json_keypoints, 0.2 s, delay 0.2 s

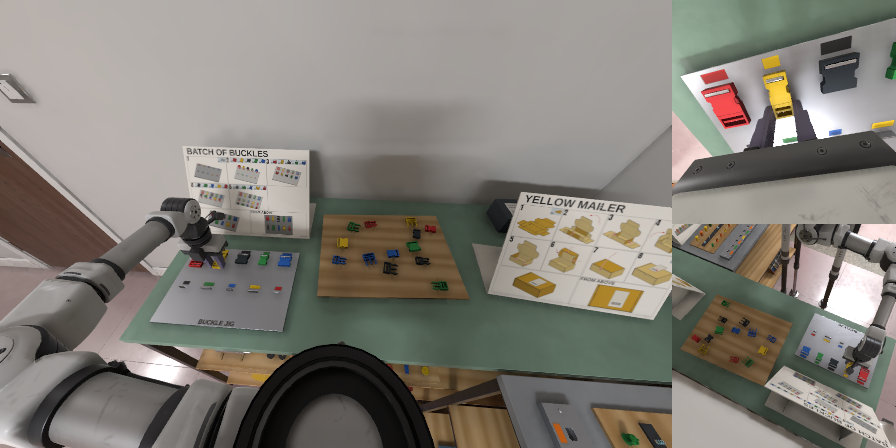R 649 365 27, -1 1 -100, -9 -100 0, 25. Base. Camera 250 -2 624, 69 -1 -73, -2 -100 0
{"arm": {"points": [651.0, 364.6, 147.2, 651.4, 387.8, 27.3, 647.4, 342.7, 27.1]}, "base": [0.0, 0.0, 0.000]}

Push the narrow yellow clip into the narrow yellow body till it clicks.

{"arm": {"points": [652.4, 364.4, 147.1, 652.8, 393.7, 27.3, 647.7, 336.6, 27.0]}, "base": [-0.1, 0.0, 0.000]}
